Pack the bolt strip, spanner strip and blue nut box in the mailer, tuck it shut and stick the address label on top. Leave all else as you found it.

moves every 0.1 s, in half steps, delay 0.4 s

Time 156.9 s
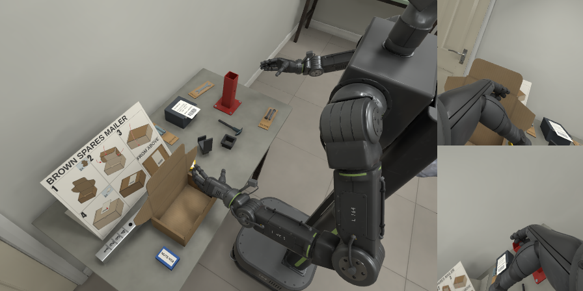C552 R569670492417513446446510584080t513490603i518589604m503590605r489590602l476588586e680628477 L508686370480533592595530510081t513510603i518411604m503411605r489410602l476412586e593650292

hold
R500500498 Lm500501500
Li498500500m500516499r500509501l500502501
Li497500500m500537488r500536496l502520506
Li496500500m501548468r502554473l505545497
Li497500500m502537463r502545457l506552474
Lm502517472r502522461l504534460
Li499500500l502512467
Lm500501494l500501487
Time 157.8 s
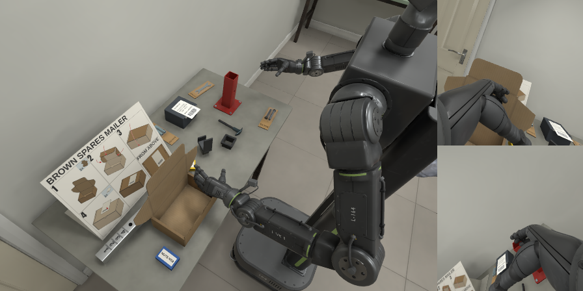C552 R570670491417512446446510584080t513490603i518589604m503590605r489590602l476588586e680628477 L508686370480533592595530510074t513510603i516411604m503437600r489433602l477423590e593650292

Lm500500496r500500498l501500498
Rm500499500 Lr500500498l500500498
Ri498500500m500484499r500491501l500498501 Ll501500498
Ri496500500m500463488r500464495l502480506 Lr500500498
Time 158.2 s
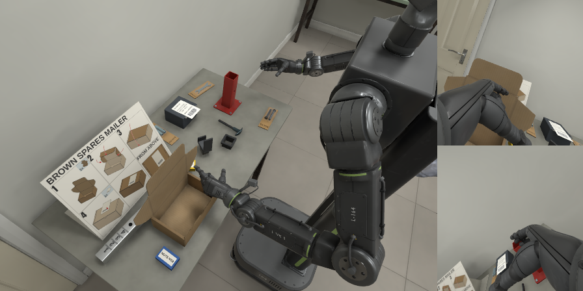C552 R570670491417512446446510584080t513490603i518589604m503590605r489590602l476588586e680628477 L508686370480533592595530510061t513511603i513411604m505463566r491467559l482468553e593650292

Ri496500500m501452468r502446473l505455497 Ll500499499
Ri497500500m502463463r502455456l506448474
Rm502483472l504466460 Lr500499499
Rr501496480l502488467
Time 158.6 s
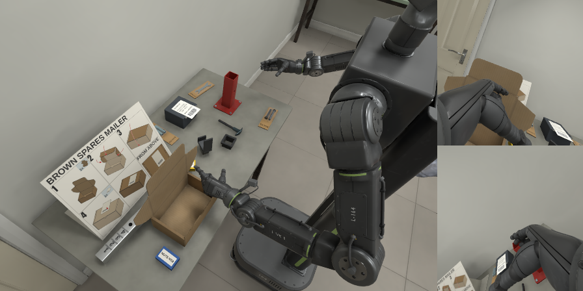C552 R570670491417512446446510584080t513490603i517589604m503581605r489585603l477586587e680628477 L508686370480533592595530510061t513511603i513411604m505463563r491467557l482468551e593650292

Rm500499494l500499487
Rm500500496r500501495l500501495
R487494505503500497500t500506501i500495501 L500486498
R465490513508500491500t500511501i500489501 L500466498
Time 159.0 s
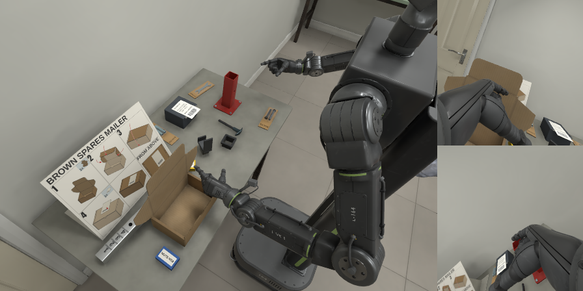C552 R570670491417512446446510584060t513490603i513589604m505537568r491533561l482532559e680628477 L508686370480533592595530510061t513511603i513411604m505463563r491466556l482467550e593650292

R438482521514498485500t500512501i500488501 L500442498
R414476530517498477500 L498422500
R394472536520498472500t500515501i500485501m500500498r500500499l500500499 L498404500
R384468543523498470500t500502500i500497500m500500499r500500501l500499500 L500392500
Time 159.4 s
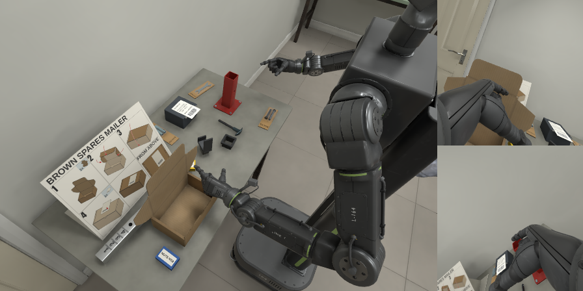C552 R568669492417514446447510584056t513492604i513586605m505537563r492534556l482533550e680628477 L508685370480533592595530510061t513511603i513411604m505463563r492466556l482467550e593650292

R382466546525498469500t500507500i500493500r501500500 L500410500
R381466548528498467500t501522496i501479496m500500499r500500498l501500499e385468567 L500448500
R381466548528498467500t500499500i500502500m500500501r499500500l501500500
R380466544526498467500t500494500r500500501
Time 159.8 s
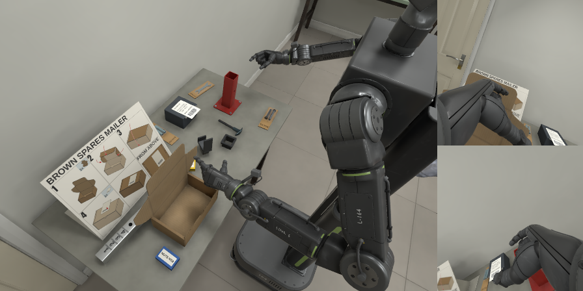C552 R552666497421530447446508584034t513507605i513571606m505537562r492534555l482533549e670627486 L508670370480533592595529510061t513511603i513411604m505463563r492466556l482467550e594646288

R378464543528498467500r500500501l500500501
R377464541528498467500
R377464541526496467500
R377466539526498467500
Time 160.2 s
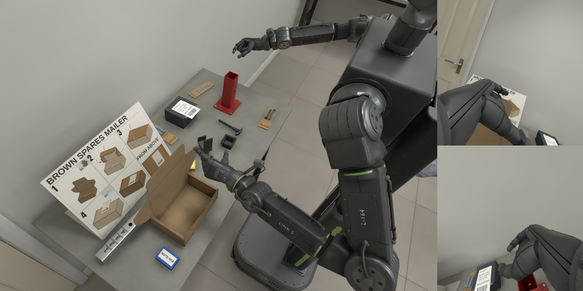C552 R531662506430552452446505584020t513516604i513562605m505537562r491534555l482533549e649622498 L508661370480533592595529510061t513511603i513411604m505463563r492466556l482467550e594643285

R375466539527498469500
R375466539527498469500
R403472530522498476500
R446482515514500485500
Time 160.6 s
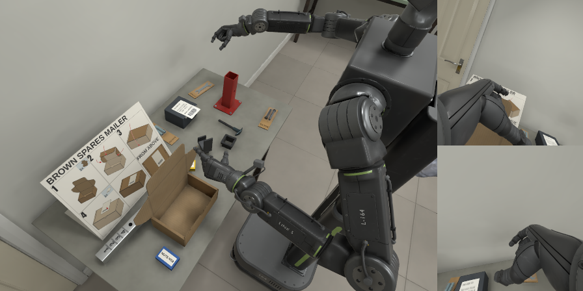C552 R509657514443572460445503584035t513506605i513572606m505537562r492534555l482533550e625622501 L508661370480533592595529510061t513511603i513411604m505463563r492466556l482467550e595643285

R483492502
hold
hold
hold
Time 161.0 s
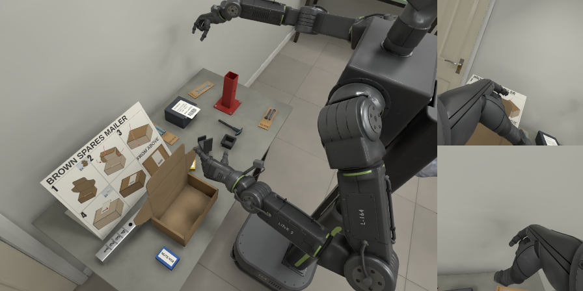C552 R489652521458586470444501583036t513506605i513572606m505537562r492534555l482533550e596616495 L508661370480533592595529510061t513511603i513411604m505463563r492466556l482467550e595643285

hold
B500499500
B499493503
L504498499 B496483509
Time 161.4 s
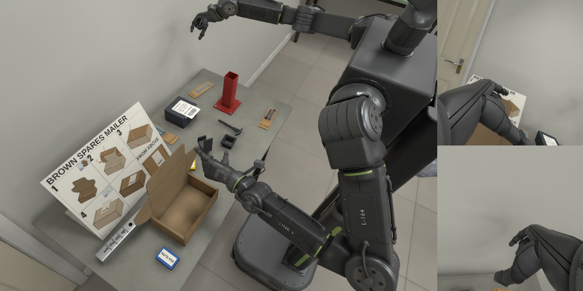C552 R488651521459587472444500583036t513506605i513572606m505537562r492534555l482533550e593615494 L508661370480533592595530510061t513511603i513411604m505463563r492466556l482467550e595642285

B494472515
B493462520
B491453524
B489446528
